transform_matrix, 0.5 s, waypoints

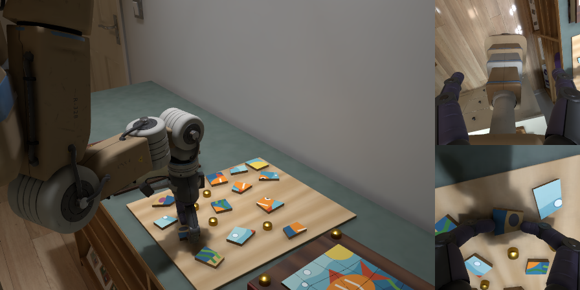R 140 -437 12, 0 1 -100, 100 6 0, 33, tips 0 -25 130, 0 25 131. L 282 -30 330, 0 0 -100, 0 -100 0, 126, tips 0 75 146, 0 -74 147. Base. Camera -551 -323 551, 87 -23 -44, -27 -96 -3
right matrix: -0.065 0.998 0.003 0.140 0.998 0.065 0.005 -0.437 0.005 0.003 -1.000 0.012; gripper: 0.033; thumb: 0.000 -0.025 0.130; index: 0.000 0.025 0.131
left matrix: 1.000 0.000 -0.002 0.282 0.000 -1.000 0.001 -0.030 -0.002 -0.001 -1.000 0.330; gripper: 0.126; thumb: 0.000 0.075 0.146; index: 0.000 -0.074 0.147
base: 0.000 0.000 0.000

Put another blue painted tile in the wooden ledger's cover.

right matrix: -0.073 0.997 -0.008 0.140 0.997 0.073 0.000 -0.437 0.000 -0.008 -1.000 0.024; gripper: 0.018; thumb: 0.000 -0.019 0.128; index: 0.000 0.016 0.127
left matrix: 1.000 0.000 -0.001 0.282 0.000 -1.000 0.000 -0.031 -0.001 0.000 -1.000 0.330
